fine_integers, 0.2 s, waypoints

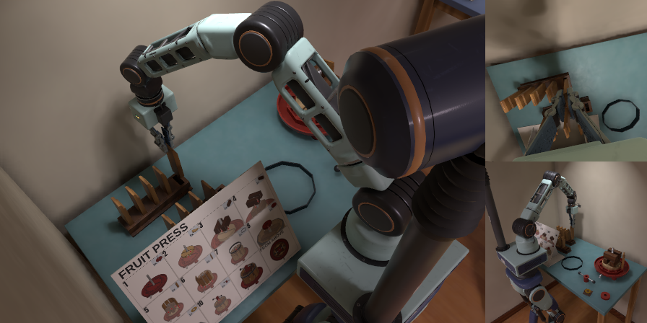R 589 166 978, 1 1 -100, 7 -100 -1, 8. Base. Camera -132 437 1919, 47 -33 -82, -66 -75 -7
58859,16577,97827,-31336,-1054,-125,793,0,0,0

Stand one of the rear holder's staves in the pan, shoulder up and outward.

58944,12231,100727,-31278,-2146,-121,12,-11,-13,0
